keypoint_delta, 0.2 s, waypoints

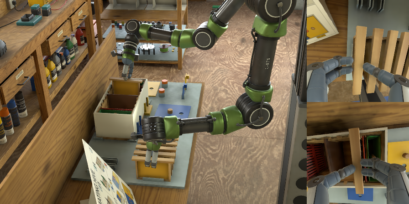R -165 915 1837, -17 98 -6, 16 9 98, 10, tips 0 -14 129, 12 14 131, -12 14 131. L -43 986 1302, -11 98 18, 19 -16 97, 20, tips 0 19 129, 12 -18 131, -12 -18 131. Base. Camera 1089, -2 49 87, 100 4 0

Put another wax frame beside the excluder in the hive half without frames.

R501520499501501511498499491t500508496i500492495m500496499 L500500500501499504499500495t500501501i500500500m500500500 B500500500
